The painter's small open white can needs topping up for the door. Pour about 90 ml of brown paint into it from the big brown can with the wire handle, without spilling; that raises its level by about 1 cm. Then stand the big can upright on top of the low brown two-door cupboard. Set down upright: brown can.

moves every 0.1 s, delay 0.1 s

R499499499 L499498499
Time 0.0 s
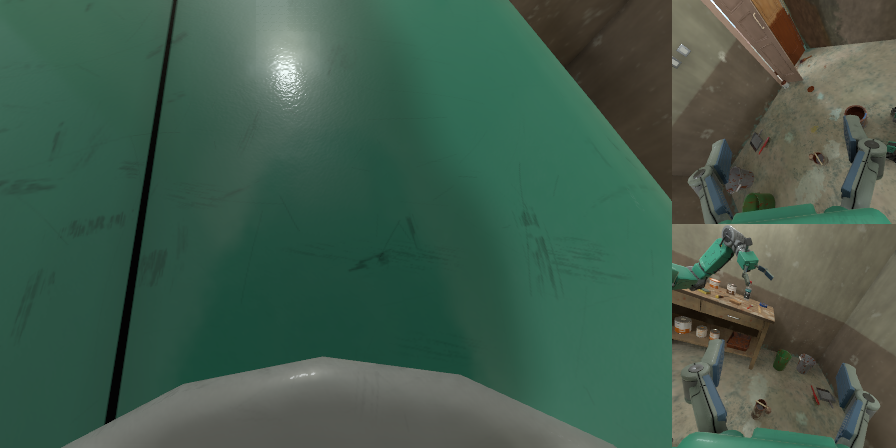C568 R580517240510507599598482491116e562496103 L558509356578550462440539430116e464545398 E580569

E492498
E472493
E442485
E410477
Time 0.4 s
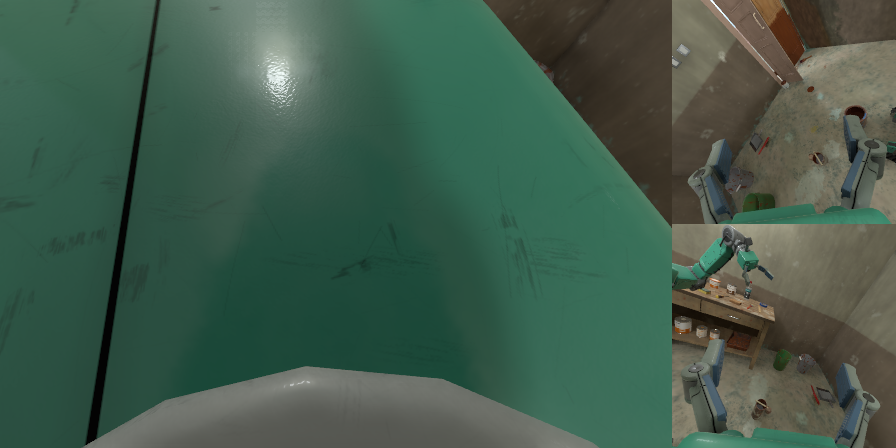C567 R580517244504507600598482498116e570496107 L550509359580550467445539426116e455545395 E577568

E381469
E360464
E347460
E345460
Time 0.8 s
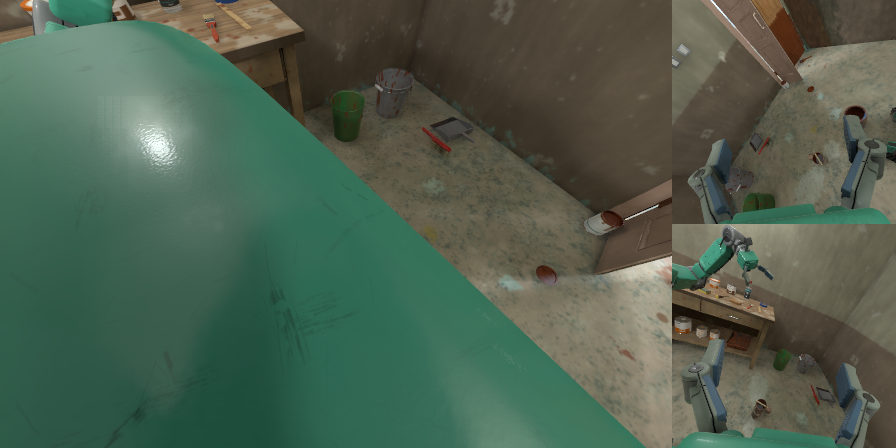C560 R567519281454507589587482546116e626498157 L485511367586550510488539409116e384547351 E547560

E352462
E369466
E394472
E427481
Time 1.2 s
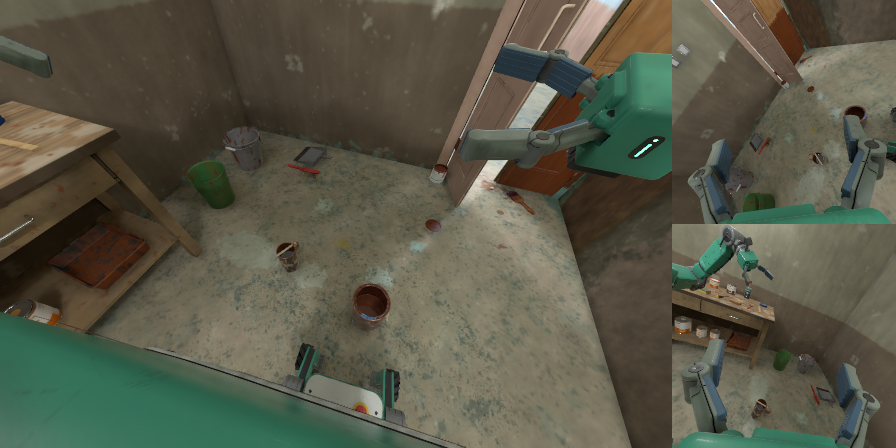C550 R528521310411507545543482588116e648500244 L411513331564550559544539419116e339549259 E511551

hold
hold
hold
hold
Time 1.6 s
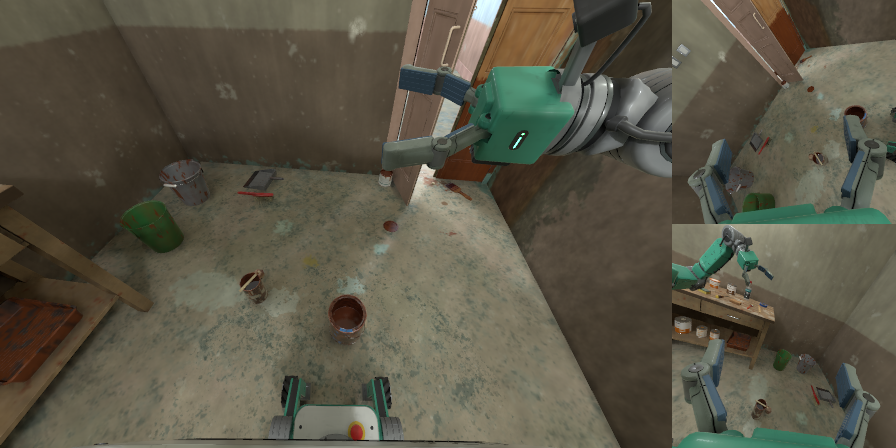C548 R513522313404507528526482595116e644501271 L395514312552550570558539429116e337550228 E500548

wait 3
L502499499
R501502499e500505501 L502502499e500504500
R501508499e500510501 L501507499e500509500
R501513499e500515501 L501513499e500514500
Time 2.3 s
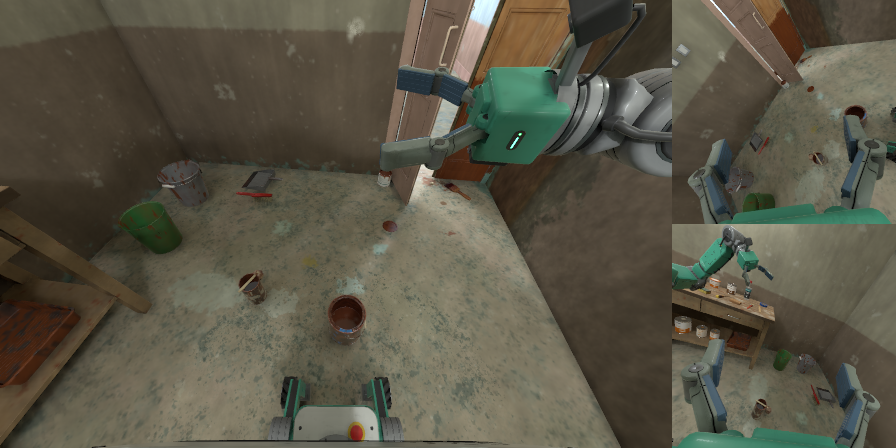C548 R513522313404507527526482595116e644500272 L395514312551550570558539429116e337549227 E500548

R501517498e500518501 L501517499e500519500
R501522498e499520502 L501521498e501523499
R501523499e499521502 L501522498e501523498
R501522499e499521502 L501521499e500522499
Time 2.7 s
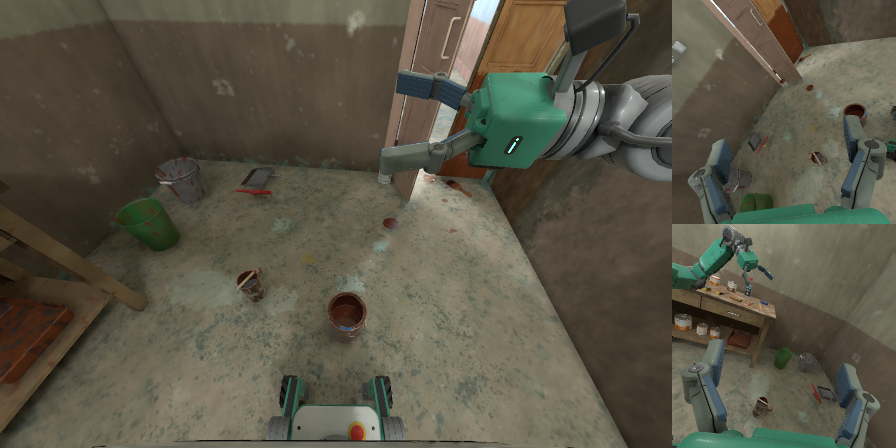C548 R513523313404507527526482595116e644500272 L395515312551550570559539429116e337550227 E500548

R501519499e500521501 L501519499e500520500
R501519499e500521501 L501518499e500520500
R501518499e500520500 L501517499e500519501
R501518499e500521500 L501518499e500519501
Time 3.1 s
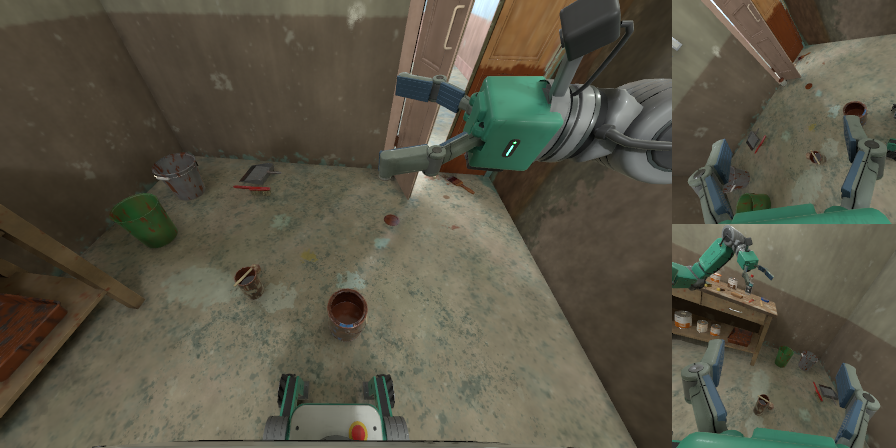C548 R513524313404507527526482595116e644500272 L394516312551550570559539429116e337550227 E500548

R501519499e500522501 L502519499e500520500
R501520499e500521501 L501520499e500521500
R501520499e499521501 L501520499e500522500
R501520499e500522501 L501520498e500521500
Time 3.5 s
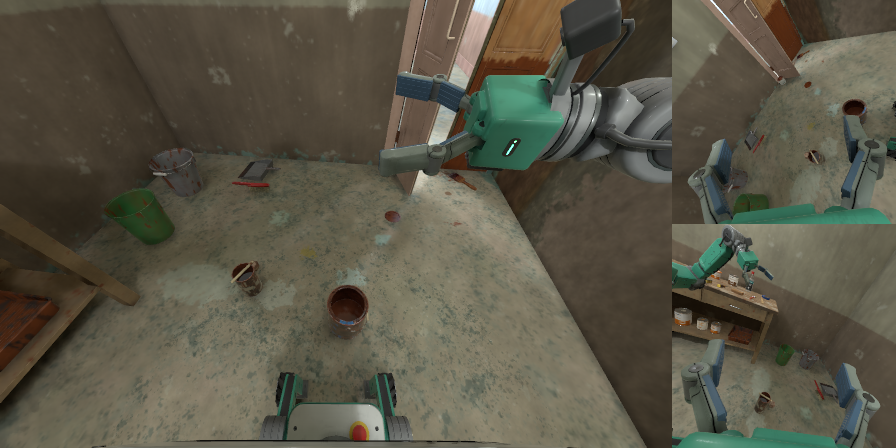C548 R513523314404507527526482595116e644500272 L395516312551550570559539429116e337550227 E500548

R501520499e500521501 L501519498e500520500
R501520499e500521501 L501519499e500520500
R501519498e500521501 L501518499e500520501
R501518498e500520500 L501517499e500519501
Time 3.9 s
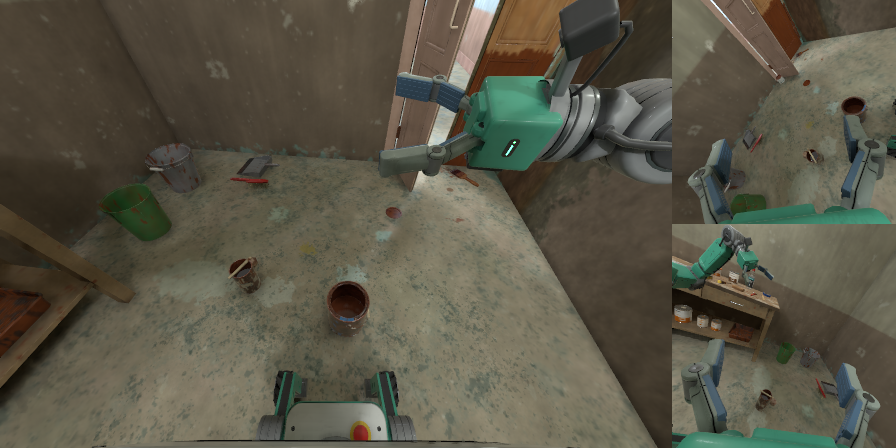C548 R513524314404507527526482595116e644500272 L395516312551550570559539429116e337550227 E500548

R501518499e500520500 L501517499e500519500
R501519499e499521501 L501519499e500520500
R501519499e499520501 L501519499e500520500
R501518499e500520501 L501518499e500519500
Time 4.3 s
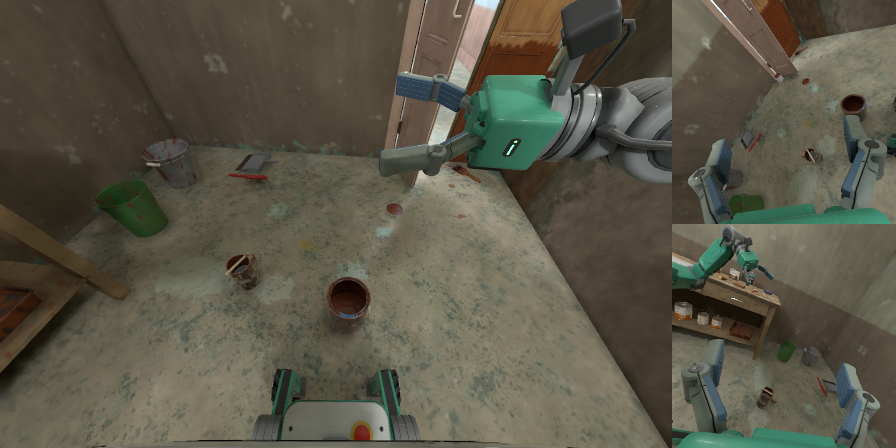C548 R513523313404507527526482595116e644500272 L395516312551550570559539429116e337550227 E500548

R501515499e500519500 L501514499e499516501
R501510499e500517499 L501510499e499512502
R501505499e500511500 L501504499e499507502
L501500499
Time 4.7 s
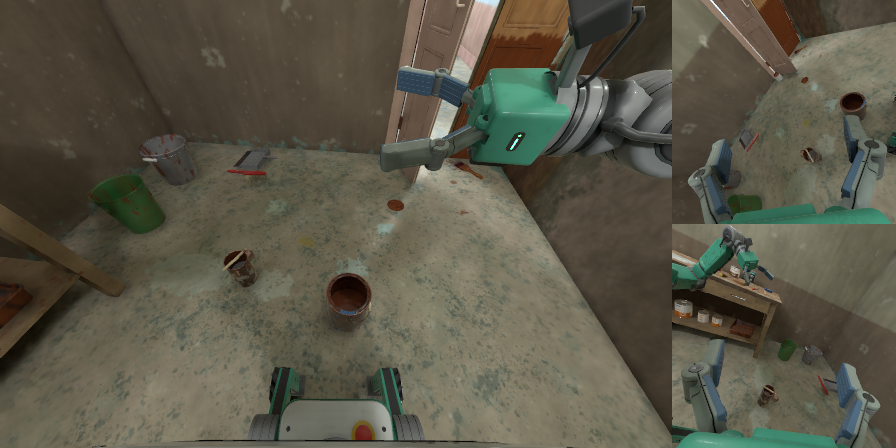C548 R513522313404507527526482595116e644501272 L395514312551550570558539429116e337550227 E500548

hold
hold
hold
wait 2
R500502501499500499500
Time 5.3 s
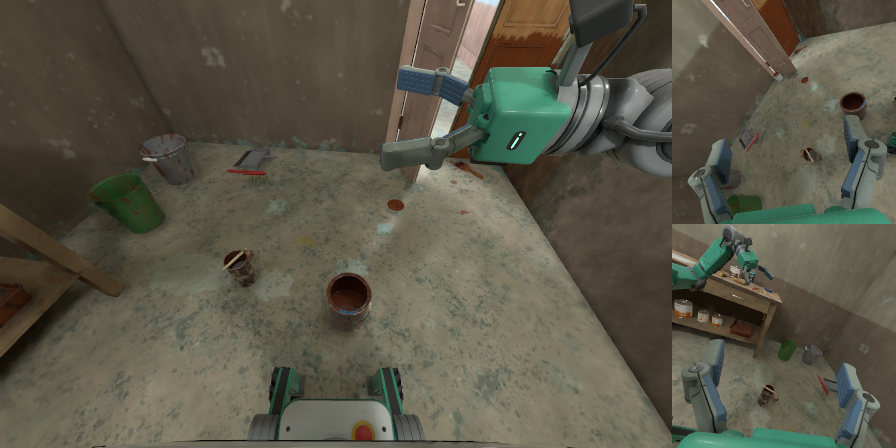C548 R513522313404507527526482595116e644501272 L395514312551550570558539429116e337550227 E500548

R500508505497500498500
R499516509495500497500e495504510
R499524512493500495500e493504513
R499531516491500493500e492506516
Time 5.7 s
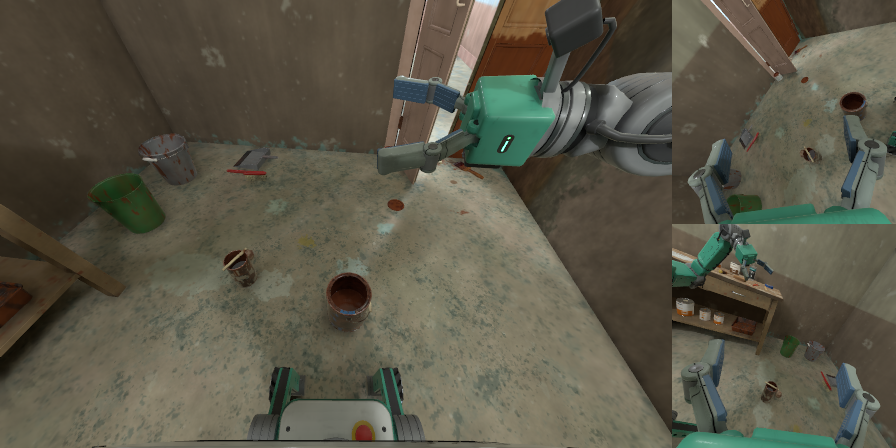C548 R513526316404511527525486596116e643502274 L395514312551550570559539429116e337550227 E500548

R499539520490501492500e490509519
R500548523488503490500e488511523
R502556525486504488500e487515524
R505563527486506487500e486518525
